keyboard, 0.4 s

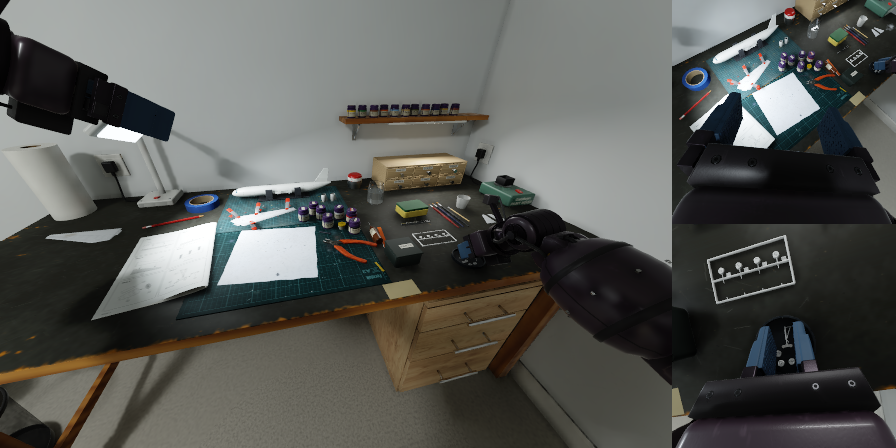R 344 360 455, -10 77 63, 99 0 16, 24. L -262 32 328, 39 50 78, 85 13 -51, 94. Camera 387, 0 52 85, 100 0 0

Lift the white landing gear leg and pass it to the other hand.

R> f4 x4
